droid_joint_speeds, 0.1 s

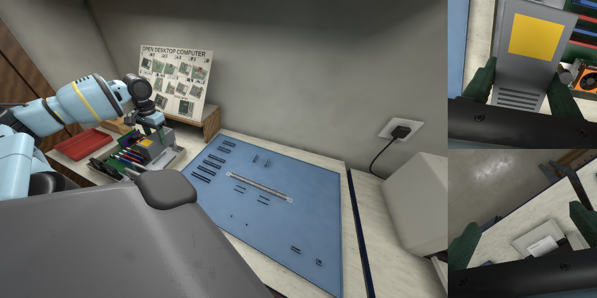R joints 27 116 39 114 -49 108 -140, 331 -373 400, 0 0 -100, 0 100 0, 110. L joints 125 110 -91 109 89 -95 23, 292 607 136, 0 0 -100, -40 92 0, 58. Torso joints 379. Base. Head 49 41. Camera 180 64 509, 49 56 -66, 75 -66 0

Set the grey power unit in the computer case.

[-0.01, 0.01, 0.00, 0.00, 0.01, -0.01, 0.00, 0.00, -0.14, 0.00, -0.23, -0.01, -0.07, 0.35, -0.01, 0.57, 0.000, 0.000, 0.000, 0.00, 0.00, 0.00]
